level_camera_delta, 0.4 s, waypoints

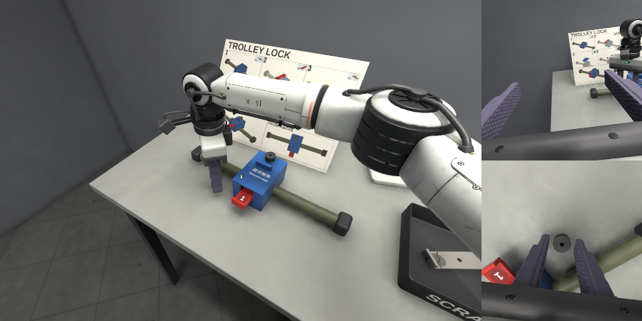R -65 424 377, 0 100 0, -24 0 97, 39. L -430 196 253, 54 7 84, 84 -3 -54, 128. Base. Camera 1252, 0 68 73, 100 0 0

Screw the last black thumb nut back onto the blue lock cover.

R500511500500500500500 L500500500 B500500500
